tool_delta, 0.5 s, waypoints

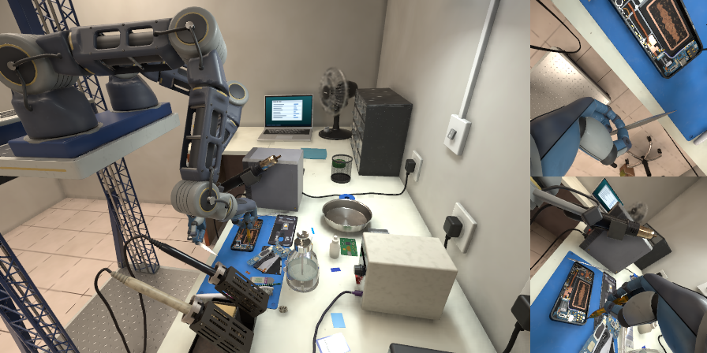R -75 422 553, 12 98 15, 62 -20 76, 0, tips 20 36 102, 20 49 106, 4 40 103, -9 32 50. L -234 492 572, -4 31 -95, 3 -95 -32, 0, tips 15 -31 90, 17 -42 92, 5 -37 57, -8 -35 51. Camera 516, -3 45 89, 100 6 0

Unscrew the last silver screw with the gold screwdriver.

R503501501500481594500t496504498i498493497m500501500r500500500 L500500500t501497498i500504498m500500501r500500500
